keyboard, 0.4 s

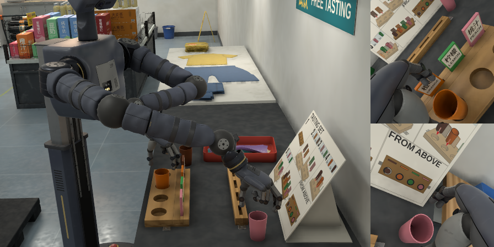R 187 675 1123, 0 100 0, 96 0 -28, 80, tips 15 -1 125, 24 94 126, 7 94 125, -10 40 66, -22 39 60. L -107 672 1417, 0 100 0, -93 0 36, 75, tips 15 -1 125, 24 -91 126, 6 -92 126, -10 -40 66, -22 -40 59. Base. Camera 785, -1 35 94, 100 4 0

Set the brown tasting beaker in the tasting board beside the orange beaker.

L> d11 r13 w30 q4
